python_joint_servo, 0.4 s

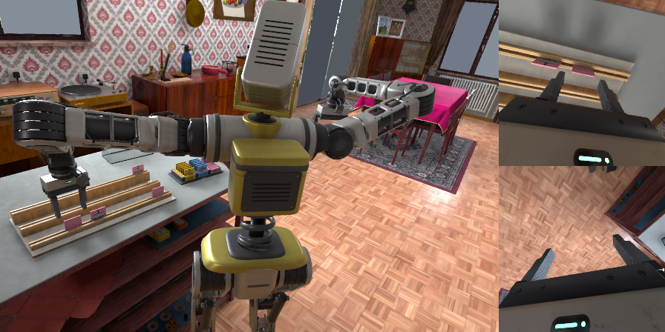R joints -11 115 19 116 -65 85 -149, 349 -356 270, 0 0 -100, 0 100 0, 110. L joints 62 129 -95 120 93 -58 26, 136 529 91, 1 0 -100, -60 80 -1, 62. Torso joints 416. Base. Camera -728 207 684, 87 -21 -44, -19 -98 10
right.servo_j([-0.201, 2.001, 0.338, 2.018, -1.141, 1.491, -2.595])
right.gripper.move(0.110)
left.servo_j([1.088, 2.258, -1.652, 2.097, 1.623, -1.019, 0.451])
left.gripper.move(0.062)
torso.move(0.416)
base.move(0.000, 0.000, 0.000)

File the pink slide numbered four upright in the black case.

left.servo_j([1.084, 2.242, -1.678, 2.087, 1.606, -0.995, 0.457])
